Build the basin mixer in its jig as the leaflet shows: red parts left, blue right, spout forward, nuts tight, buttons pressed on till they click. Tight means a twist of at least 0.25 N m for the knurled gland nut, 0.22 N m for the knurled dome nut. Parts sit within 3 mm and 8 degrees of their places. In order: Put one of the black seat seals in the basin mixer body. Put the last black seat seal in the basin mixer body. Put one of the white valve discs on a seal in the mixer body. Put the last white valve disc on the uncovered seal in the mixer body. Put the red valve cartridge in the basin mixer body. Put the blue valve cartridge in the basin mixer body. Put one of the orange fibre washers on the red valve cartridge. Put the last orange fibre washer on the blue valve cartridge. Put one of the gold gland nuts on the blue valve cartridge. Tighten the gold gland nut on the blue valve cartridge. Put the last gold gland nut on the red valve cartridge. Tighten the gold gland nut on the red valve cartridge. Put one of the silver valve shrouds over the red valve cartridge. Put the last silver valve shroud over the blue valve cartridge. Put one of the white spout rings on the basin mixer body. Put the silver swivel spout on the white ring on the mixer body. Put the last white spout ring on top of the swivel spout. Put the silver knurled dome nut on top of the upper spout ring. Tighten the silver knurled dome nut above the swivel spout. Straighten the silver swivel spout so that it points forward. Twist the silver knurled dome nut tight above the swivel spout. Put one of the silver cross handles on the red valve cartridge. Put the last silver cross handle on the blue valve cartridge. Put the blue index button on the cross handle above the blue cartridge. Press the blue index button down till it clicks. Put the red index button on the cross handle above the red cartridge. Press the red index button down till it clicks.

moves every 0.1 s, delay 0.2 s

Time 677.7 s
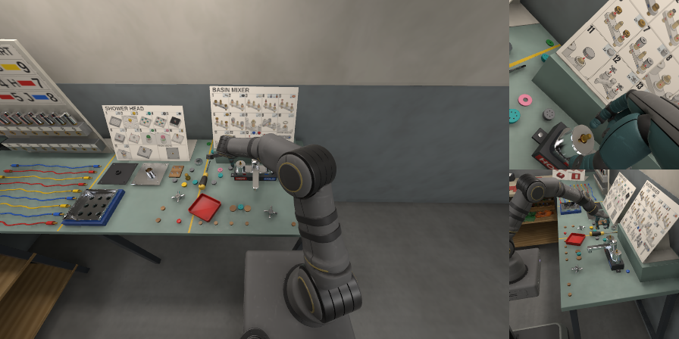C550 R473644380501600500498500600025t513514605i513565606m505537563e526564303 E500550

R447513480500476501500t500498500i500503500m500500501
R448513480500476501500
R448513480500476501500
R448514480500476501500t500499500
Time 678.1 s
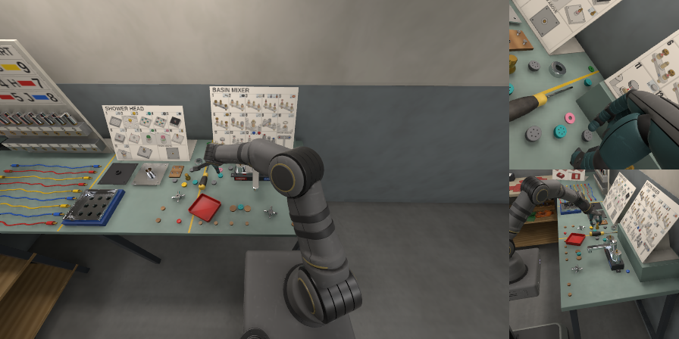C550 R455648373500600500471500596022t513515604i513563605m505537562e521568305 E500550

R448514480500475500500
R447515480500475500500
R448515480500476501500
R448516480500476501500
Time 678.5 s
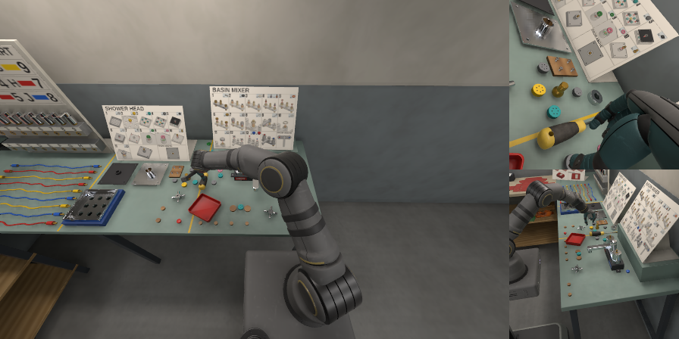C550 R435654366501600500442501582024t513515604i513564605m505537562e516575309 E500550

R448517480500476501500
R450518481500477501500
R455518483500479501500
R465518486500483501500
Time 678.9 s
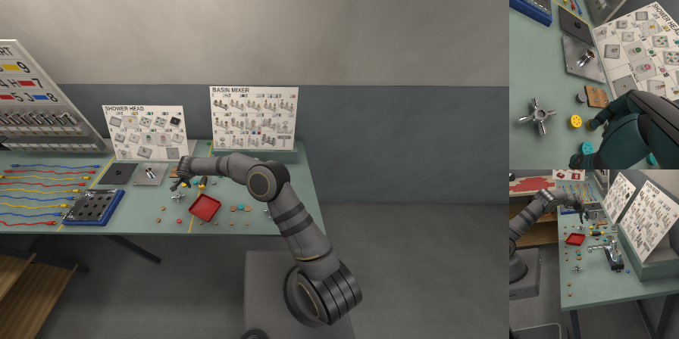C550 R420659360501600500424501565024t513515604i513564605m505537562e508587312 E500550

R475516490500488501500
R486511494500493501500
R494505498
hold
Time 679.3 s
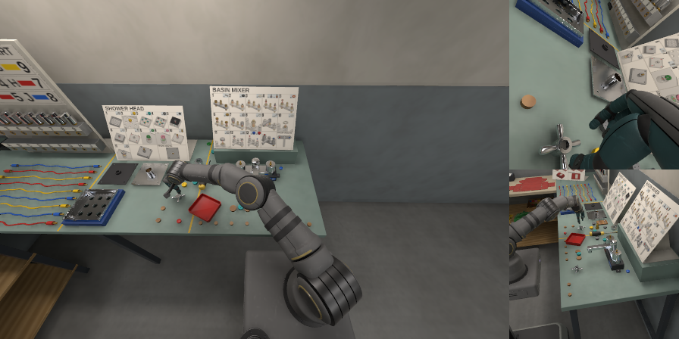C550 R410665356500600499415501552024t513515604i513564605m505537562e502598311 E500550

hold
hold
R501508501501499500500
R501517502501498500500
R501525502
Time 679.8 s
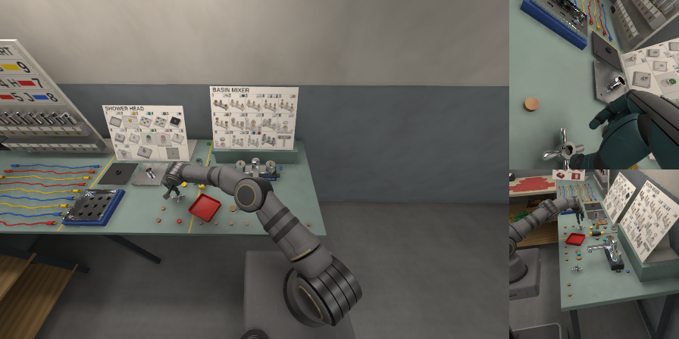C550 R409665356500600500414500551024t513515604i513564605m505537562e502599311 E500550

R501525501
R502521500
R501517500
R501510500
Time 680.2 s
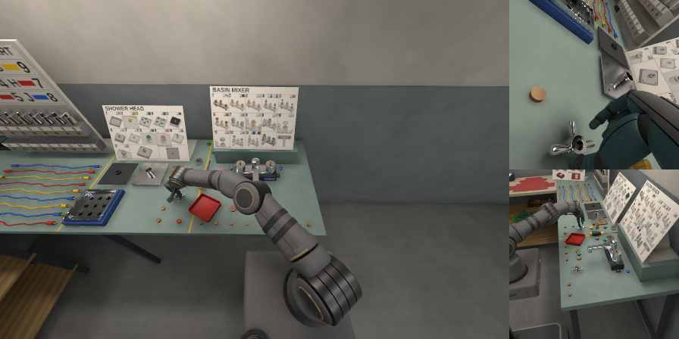C550 R409673356500600500413500550024t513515604i513564605m505537562e501604311 E500550

R501505500
hold
hold
hold
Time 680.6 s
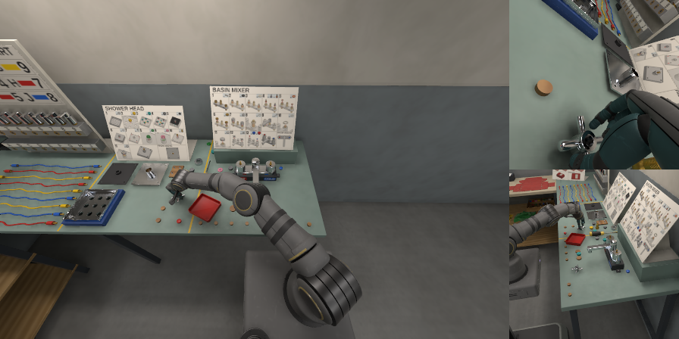C550 R409676356500600500413500550024t513515604i513564605m505537562e500605311 E500550

Rt500505500i500495500
hold
Ri500495500
Rt500504500i500495500
Ri500495500
Rt500503500i500495500
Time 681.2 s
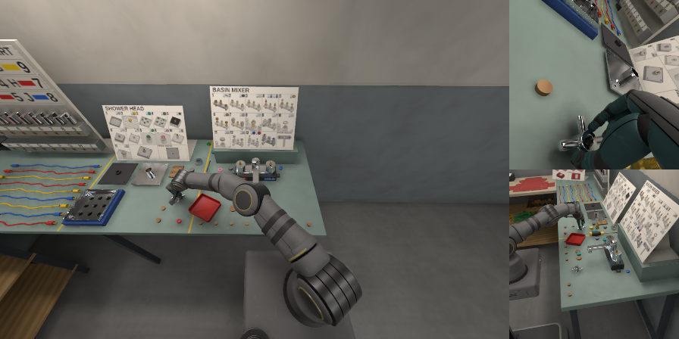C550 R409676356500600500413500550016t513519604i513559605m505537562e500605311 E500550

Rt500504500i500495500
Rt500504500i500495500
Rt500499500
Rt500503499i500496499m500500499
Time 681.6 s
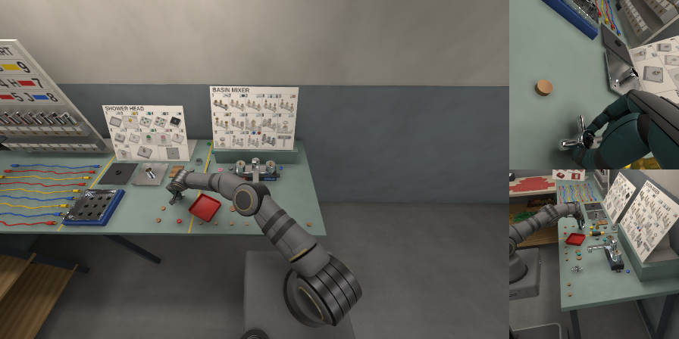C550 R409676356500600500413500550011t513522605i513554606m505537562e500605311 E500550

Rt500508498i501492497m500500497
Rt501512497i502490496
Rm500500497
Rt501512497m500500497
R501497500
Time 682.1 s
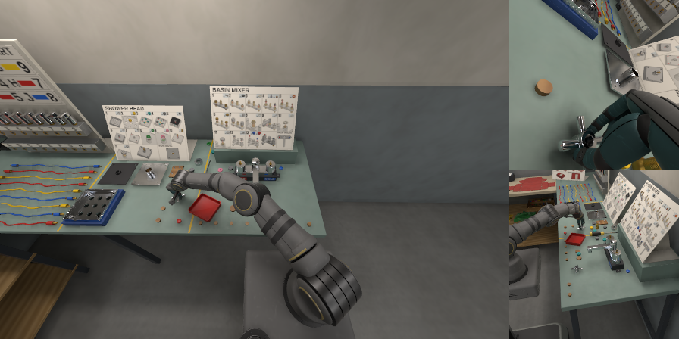C550 R409676356500600500413500550009t513522604i514552605m505537560e500605311 E500550

R501493500m500500497
R501489500
R501486500e504495502
R501484500i501490497m500500498
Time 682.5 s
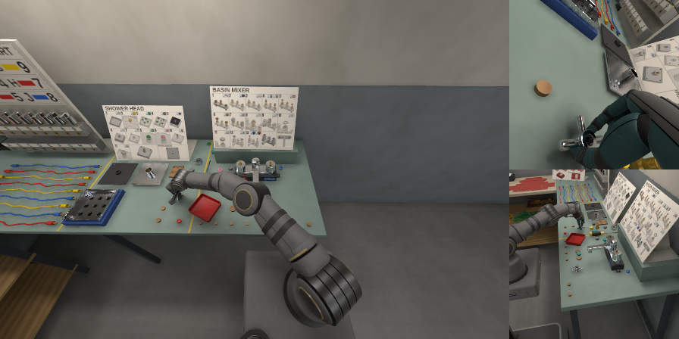C550 R409674356500600500413500550009t513523604i514552605m505537556e501604311 E500550

R501481500
R501482500
Rm500501498
hold
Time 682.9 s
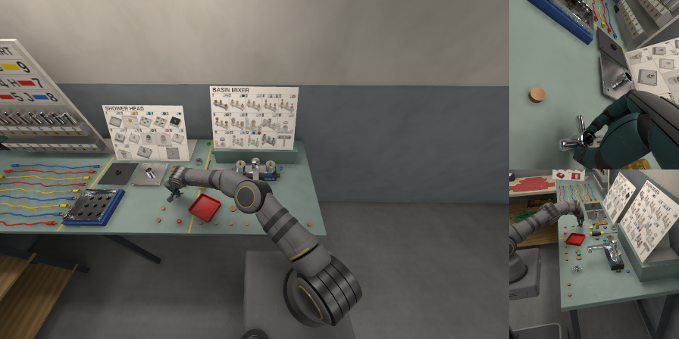C550 R409669356500600501413500550009t513523604i513552605m505537554e502602312 E500550

hold
hold
R508491504
R517484508500501500500
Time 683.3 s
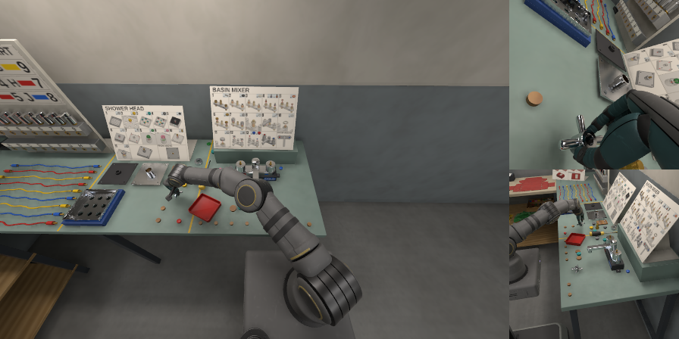C550 R409668356500600500413500550010t513523604i513552605m505538553e502601312 E500550

R532476515500503500500
R544472521500505500500
R554471525500506500500
R558471527499506500500
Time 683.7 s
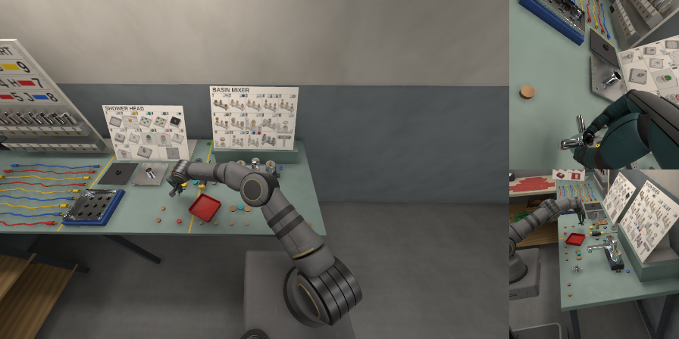C550 R418662360500600501415500552010t513523604i513552605m505538553e509593315 E500550

R560472527499506500500
R560473528499506500500e545477505
R561474528500506500500e545481503
R561475528500506499500
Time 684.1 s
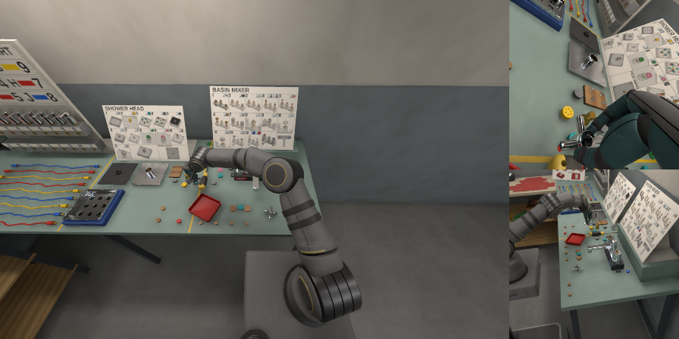C550 R436653369500600500419499558009t513523604i513552605m505538553e524583317 E500550

R561476528500506499500
R561477528500506500500
R561478529500506500500
R561479529500506500500
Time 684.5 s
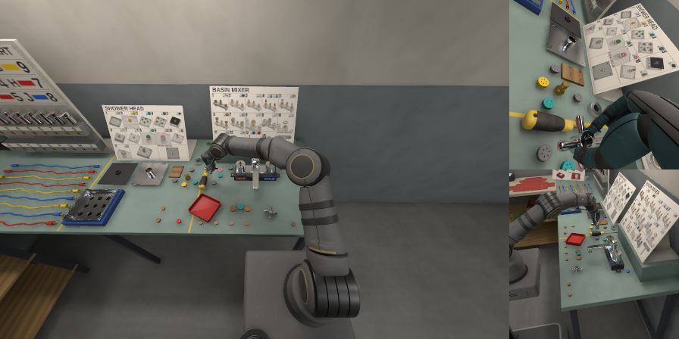C550 R456645379500600501423500564009t513523604i513552605m505538553e538577317 E500550

R558482527500506500500
R554487525500505500500
R543493520500504500500
R531498514
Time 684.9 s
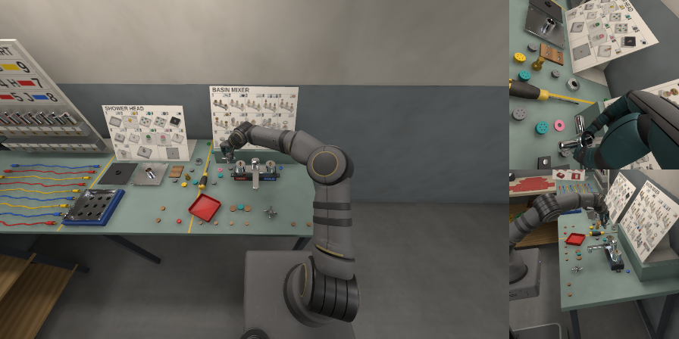C550 R475639388500600501427499569009t513523604i513552605m505538553e549575315 E500550

R517500508500502499500
R508500503
R503500501
hold
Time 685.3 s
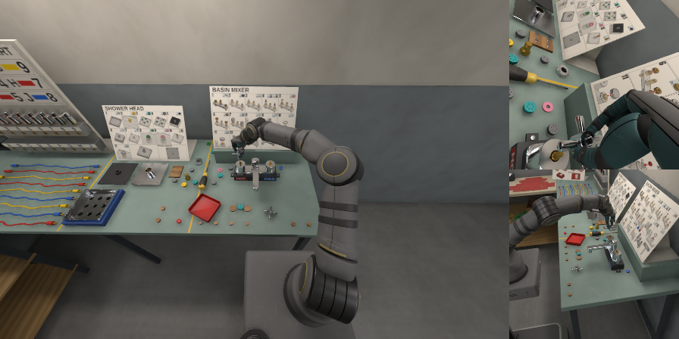C550 R483639392501600501429500571009t513523604i513552605m505538553e552576315 E500550

hold
hold
R500509500500499499500e501506504
R500518500499499498500
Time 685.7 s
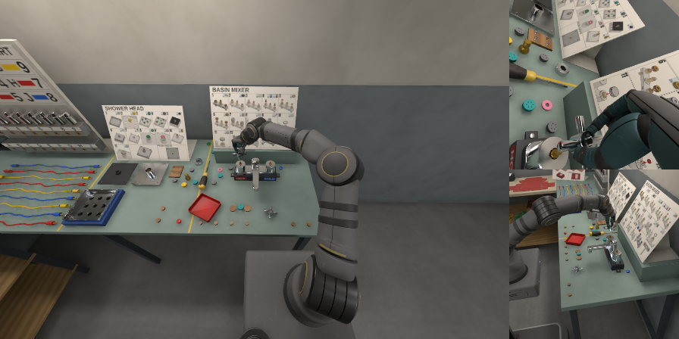C550 R483639392501600501429500571009t513523604i513552605m505538553e552576315 E500550

R500523500
R500522500500499498500
R500519499
R501516499
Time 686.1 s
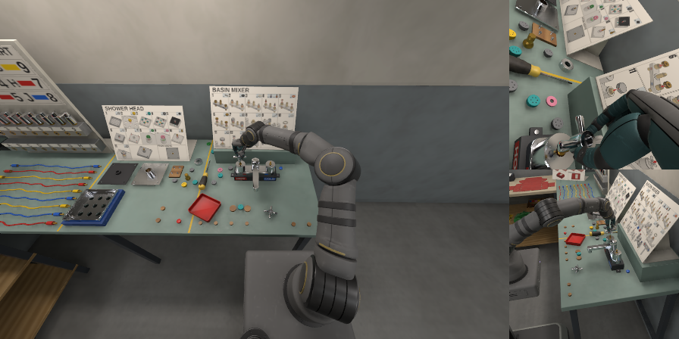C550 R483646392503600500429502570009t513523604i513552605m505538553e552579317 E500550

R501513500
R501511500
hold
hold
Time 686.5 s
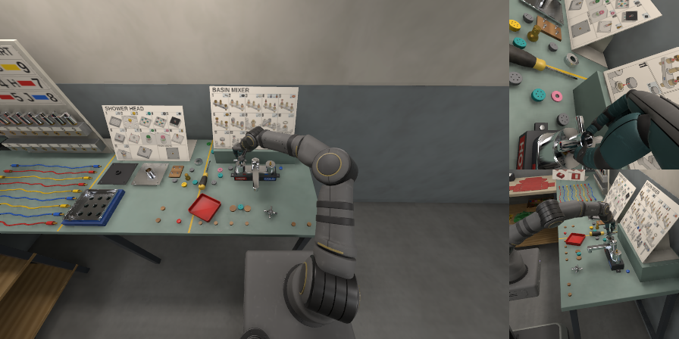C550 R483651392504600501428502570009t513523604i513552605m505538553e551580318 E500550

Rt502511497
hold
hold
R501500500t501505499i501495499
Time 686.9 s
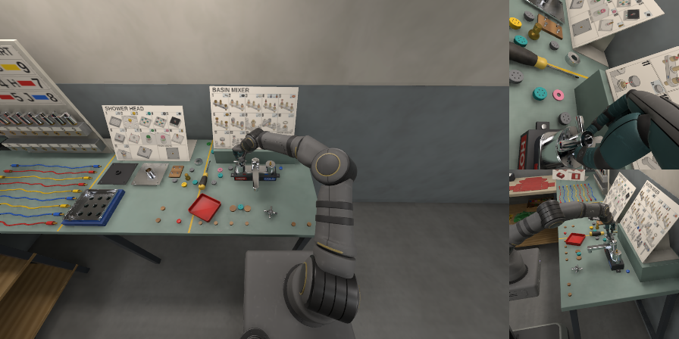C550 R483651392503600501428502570009t513523604i513552605m505538553e551581318 E500550

Rt499500500i500499500
Rt499499500i500501500
Rt500498500i500501500
Rt500498500i500502500
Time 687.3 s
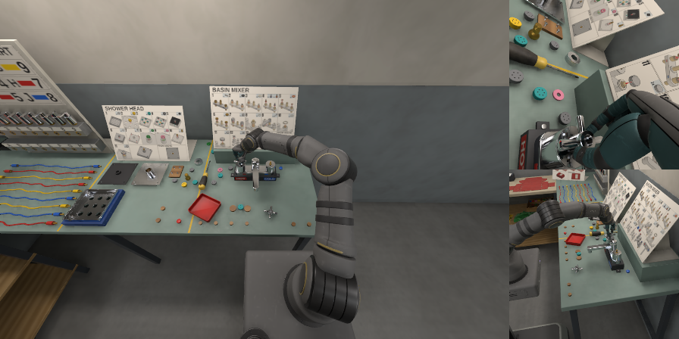C550 R483652392503600501428502570011t513522604i513554606m505538553e551581318 E500550

Rt500497500i500503500
Rt500496500i500506500m500499504
Rt500497500m500498506
Rm500498506
Rm500500505
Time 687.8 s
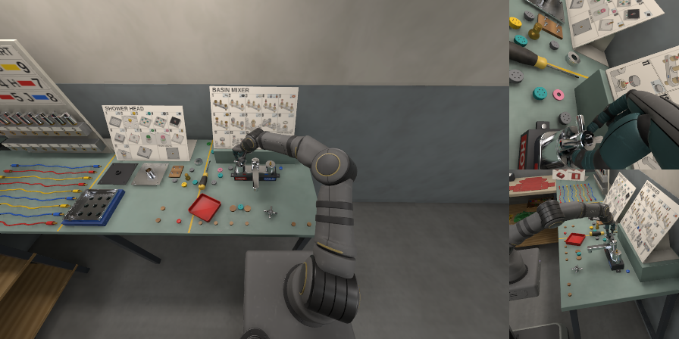C550 R483652392503600501428502570018t513518604i513560606m505537556e551581318 E500550

R500496500i499501500m500501504
R500492500
R500485500
R501479500m500500501
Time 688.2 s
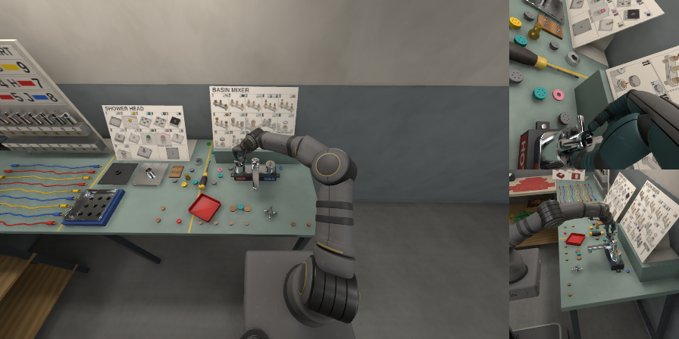C550 R483651392504600501428502570019t513517604i513561606m505537562e551580318 E500550

R501475500
R501473500
R501477500
hold
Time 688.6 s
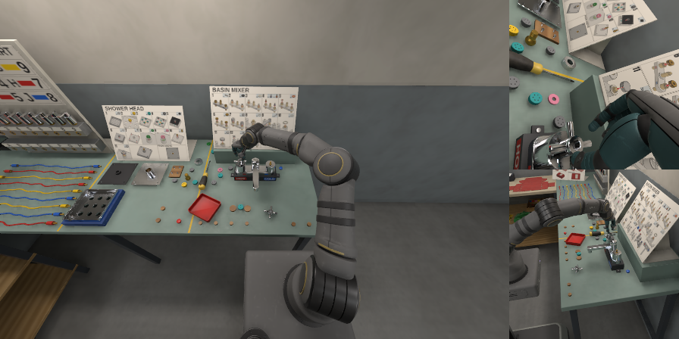C550 R483643392503600501428502570019t513517604i512561606m505537562e551578316 E500550

hold
hold
hold
R503497496500504501500t500497500i500502500
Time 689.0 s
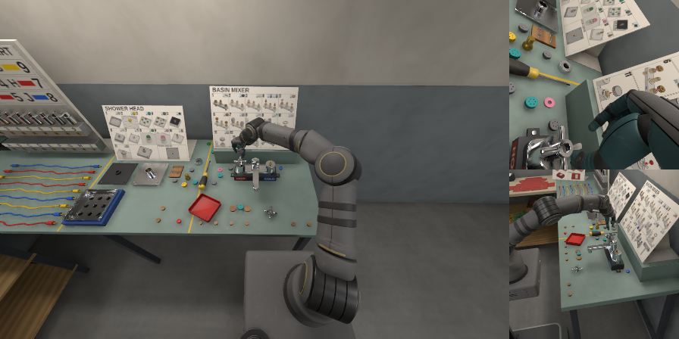C550 R483640392503600501428502570019t513517604i512561606m505537562e551577316 E500550

R505495492500508501500i500503500
R510495485500514500500
R514498480500518500500
R517501476500522500500e493466471
R518503474500524501500
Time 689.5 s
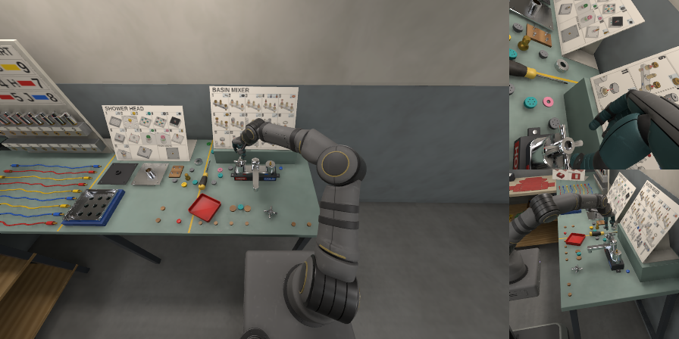C550 R485639389503600501436501577023t513515604i512564606m505537562e551570311 E500550

R518505473500525500500
R518506473499525500500
R518506473499525500500
R519506474500525501500
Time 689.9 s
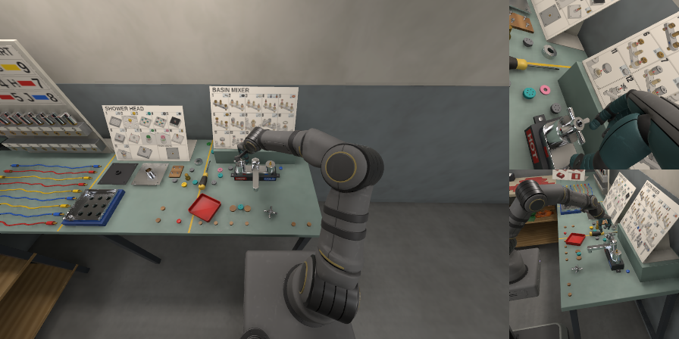C550 R491640380503600500459501591023t513515604i512564606m505537562e546559300 E500550

R518507474500525501500
R518508473500525500500
R518509473500525500500
R518509474500525500500
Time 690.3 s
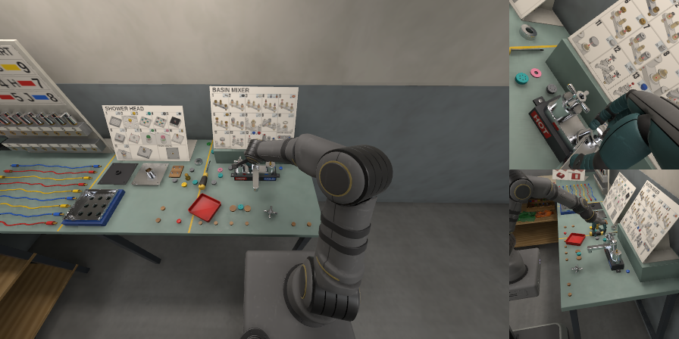C550 R497643371501600499486501599023t513515604i512564606m505537562e540553291 E500550

R518510474500525500500
R518510474500525500500
R518511473500525500500
R518512473500525500500
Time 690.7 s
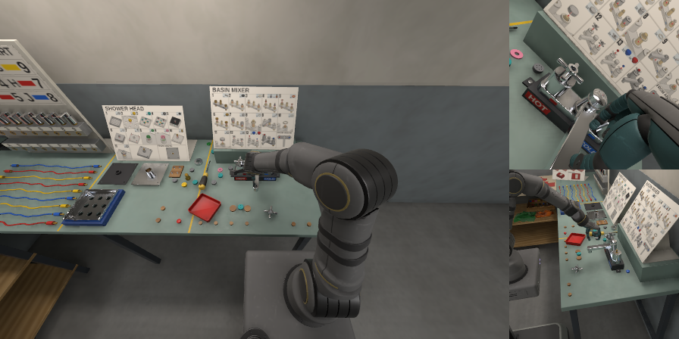C550 R503646362501600499515501599023t513515604i512564606m505537562e537551285 E500550

R518512474500525500500
R518513474500525500500
R518514474500525500500
R518515473500525500500
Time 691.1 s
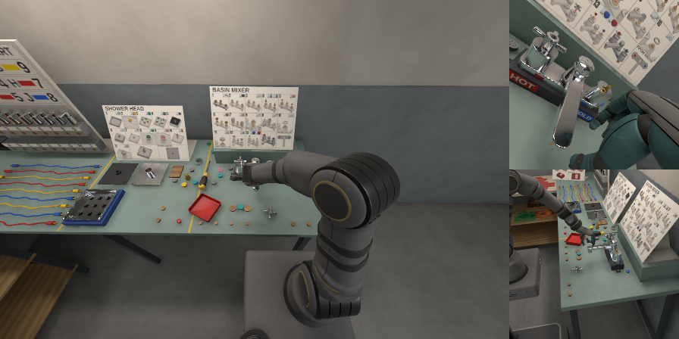C550 R509650353500600499545501589023t513515604i512564606m505537562e535550283 E500550

R518516473500525500500
R518518474500525500500
R518519475500523500500
R516521477500521499500
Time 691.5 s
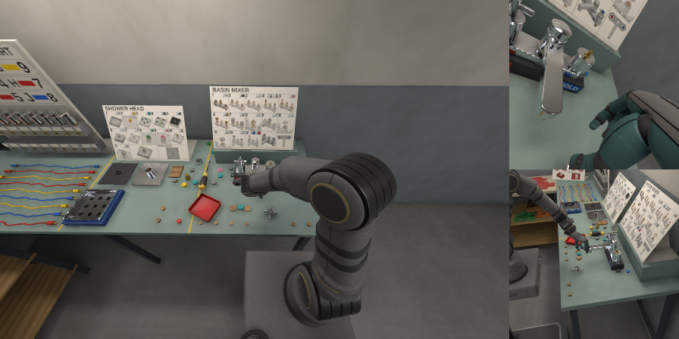C550 R514655345500600500566500575023t513515604i512564606m505537562e534550284 E500550

R512521482500517500500
R509520488500512500500e498508518
R505514494e500507514
Re501504508
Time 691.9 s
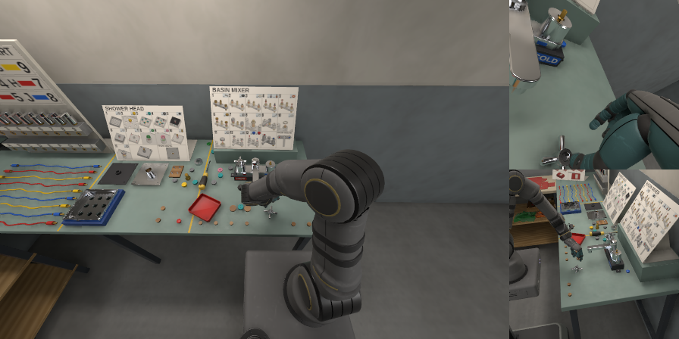C550 R519662337500600500582500557023t513515604i512564606m505537562e533552288 E500550

R501502499500501500500
hold
hold
hold
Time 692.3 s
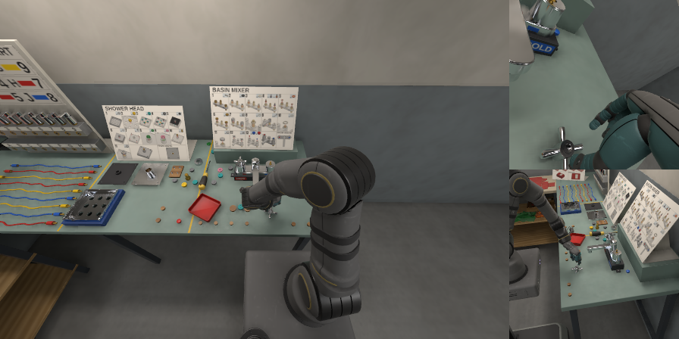C550 R520665336500600500584500554023t513515604i512564606m505537562e533553290 E500550

R501510501500499500500
R502519501500498500500
R502525501
R502525500
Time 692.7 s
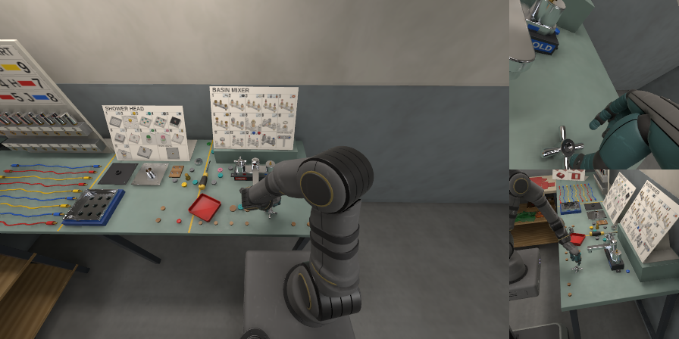C550 R520667336500600500584500555023t513515604i512564606m505537562e532555292 E500550

R501522500
R501517500
R501510500
R501505500
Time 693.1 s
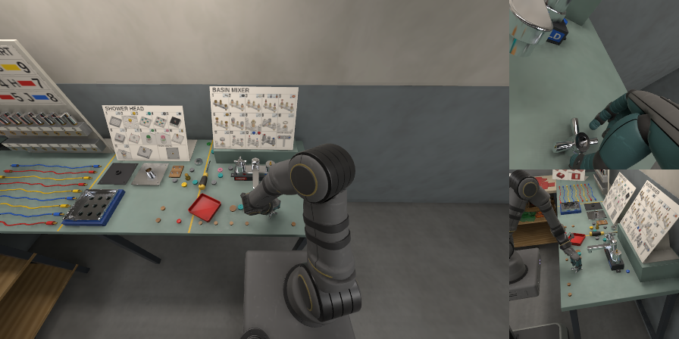C550 R520675336500600500583500555023t513515604i512564606m505537562e530559298 E500550

hold
hold
hold
Rt500503500i500496500
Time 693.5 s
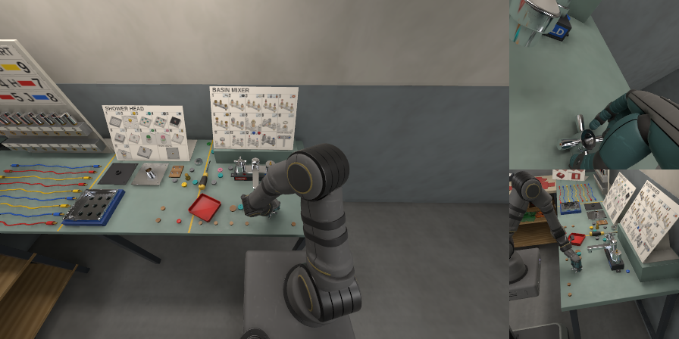C550 R520676336500600500583500555023t513515604i512564606m505537562e530560299 E500550

Rt500505500i500494500
Rt500505500i500494500
Rt500504500i500494500
Rt500504500i500494500
Ri500494500
Rt500504500i501493500
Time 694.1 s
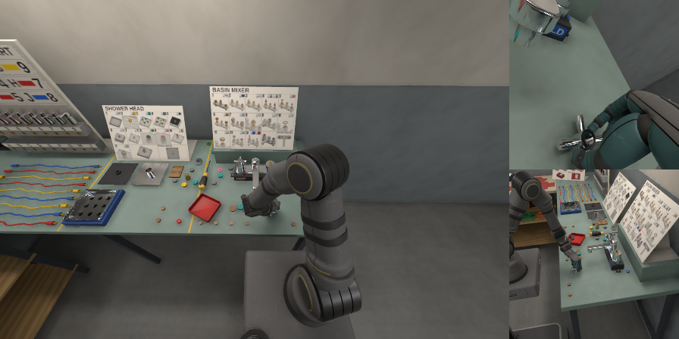C550 R520676336500600500583500555013t513520604i513556606m505537562e530560299 E500550

Rt500499500
Rt500503499i501495498
Rt501508498i501492497m500500498
Rt501513497i501490496m500500497
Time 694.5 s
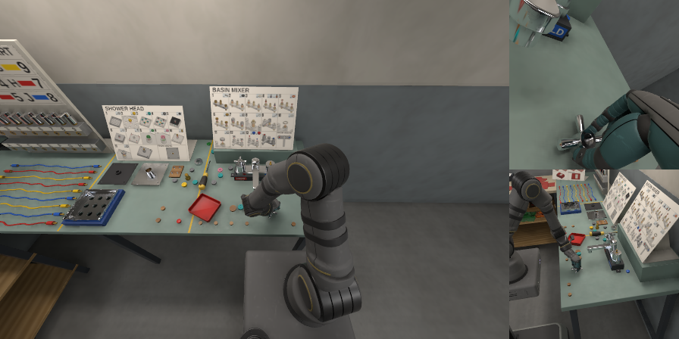C550 R520676336500600500583500555012t513520605i513552606m505537562e530560299 E500550

Ri501491497
R500499500i502490497m500500497
R500495500
R500491501m500500497
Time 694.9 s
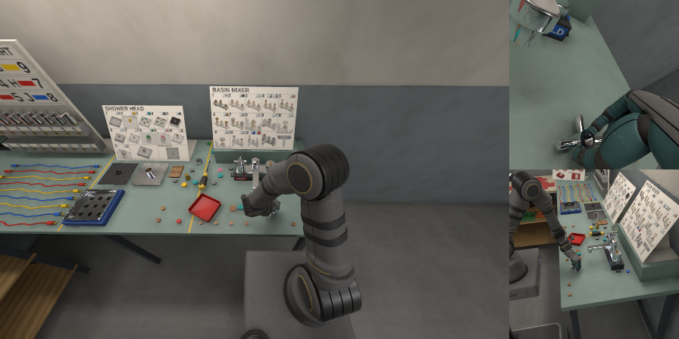C550 R520676336500600500583500555010t513522604i513551605m505537560e530560299 E500550

R501488501
R501486500
R501483500m500500498
R501482500
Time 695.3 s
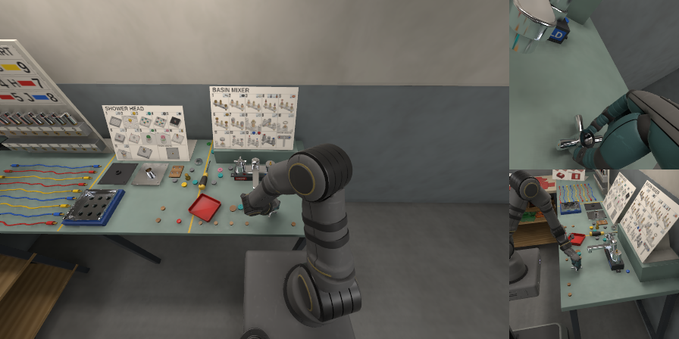C550 R520674336500600500583500555010t513522604i514552605m506537557e531558297 E500550

R501486501
Rm500500498
hold
hold
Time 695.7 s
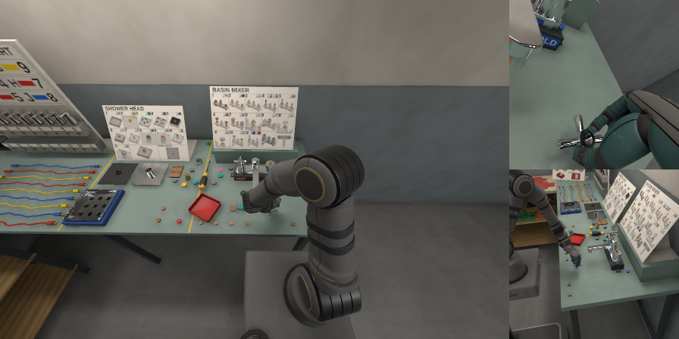C550 R520669336500600500583500555010t513522604i514552605m506537555e532555293 E500550

R500499500
hold
R501494504
R501486511500499500500
R502476523500497500500
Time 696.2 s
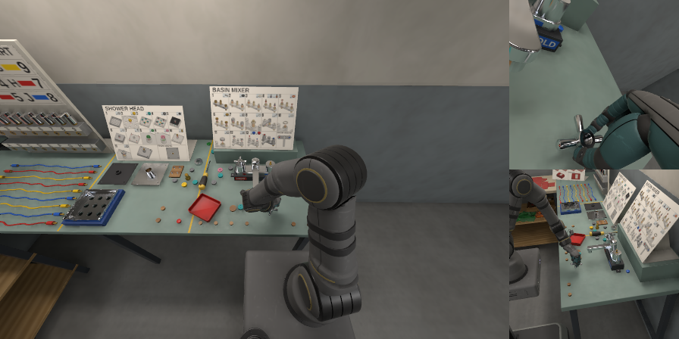C550 R520668336500600500583500555010t513522604i514552605m506537553e532555292 E500550

R502469537500495500500
R503465549501494500500t502511497m500501499
R503463556501494500500
R503464559502494500500
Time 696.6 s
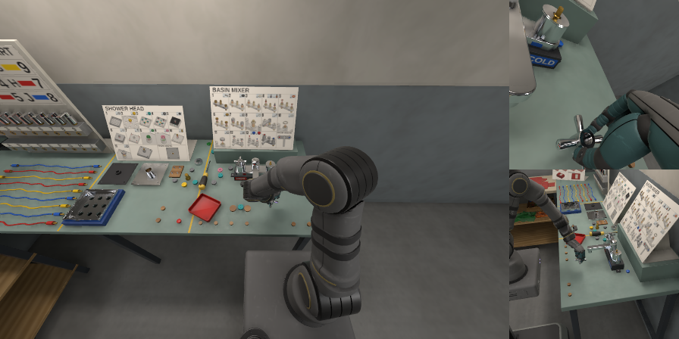C550 R520659347500600500581500559010t513522604i514552605m506537553e534553290 E500550

R503465560502493500500
R503467561502493500500
R503468562502493500500
R503471560502493500500e507514523
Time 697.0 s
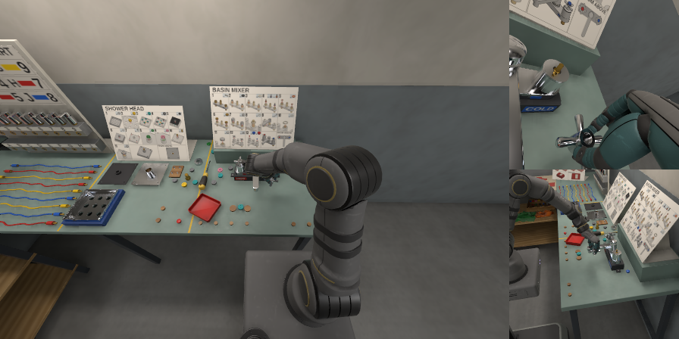C550 R521647366500600502576499565010t514523604i514552606m506538553e536554293 E500550

R503476557502493500500
R503483548502494501500
R502492536
R501498523
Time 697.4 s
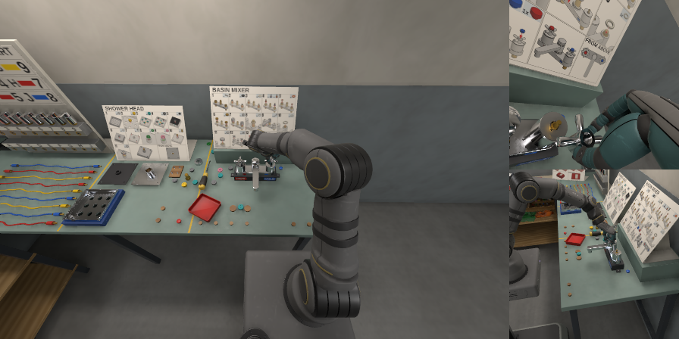C550 R522639387500600503570498571010t514523604i514552606m506538553e538559300 E500550

R501501511501499500500
hold
hold
hold
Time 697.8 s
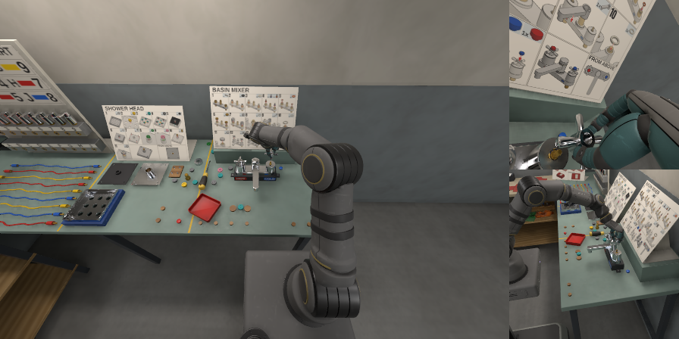C550 R522639391499600504570498572010t514523604i514552606m506538553e538562304 E500550

R501509500499499500500
R501518500498499500500
R501525500
R500525500
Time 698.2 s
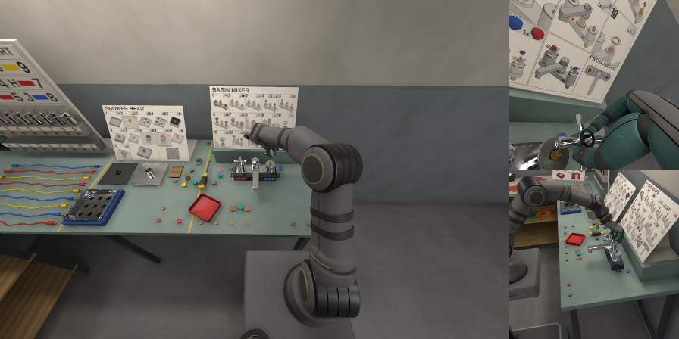C550 R522641391500600503569498572010t514523604i514552606m506538553e538563305 E500550

R500521500
R501517499
R501513500500500501500
R501510500
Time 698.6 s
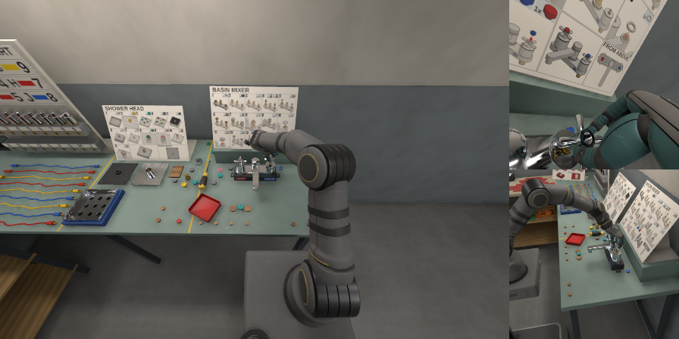C550 R522649391500600502569499572010t514523604i514552606m506538553e537565307 E500550

R501507500
hold
hold
hold
